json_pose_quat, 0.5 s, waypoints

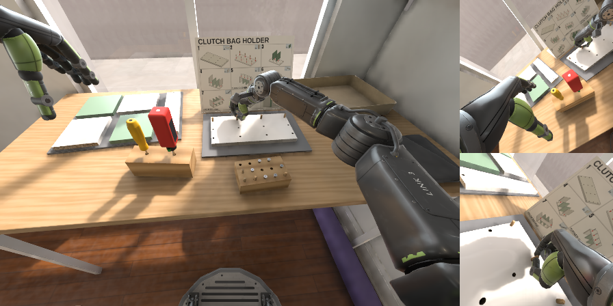R 690 -30 34, 7 5 -100, 81 58 8, 0, tips 17 36 106, 19 54 108, 7 45 64, -10 42 57, -22 42 52. L 382 281 306, 0 0 -100, -100 0 0, 96, tips 15 12 123, 21 -106 124, 4 -106 125, -13 -107 122, -28 -104 102. Base. Head 0 47. Camera 101 1 455, 68 0 -73, 0 -100 0
{"right": {"position": [0.690, -0.030, 0.034], "rotation": [0.019, 0.459, 0.888, 0.037], "gripper": 0.000, "thumb": [0.017, 0.036, 0.106], "index": [0.019, 0.054, 0.108], "middle": [0.007, 0.045, 0.064], "ring": [-0.010, 0.042, 0.057], "little": [-0.022, 0.042, 0.052]}, "left": {"position": [0.382, 0.281, 0.306], "rotation": [0.001, 0.707, -0.707, 0.000], "gripper": 0.096, "thumb": [0.015, 0.012, 0.123], "index": [0.021, -0.106, 0.124], "middle": [0.004, -0.106, 0.125], "ring": [-0.013, -0.107, 0.122], "little": [-0.028, -0.104, 0.102]}, "base": [0.000, 0.000, 0.000], "head": [0.001, 0.823]}

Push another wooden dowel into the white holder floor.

{"right": {"position": [0.688, -0.030, 0.013], "rotation": [0.018, 0.459, 0.888, 0.034], "thumb": [0.021, 0.061, 0.089], "index": [0.024, 0.032, 0.090], "middle": [0.007, 0.045, 0.063], "ring": [-0.010, 0.043, 0.056], "little": [-0.022, 0.042, 0.051]}, "left": {"position": [0.380, 0.281, 0.306]}, "head": [-0.001, 0.822]}
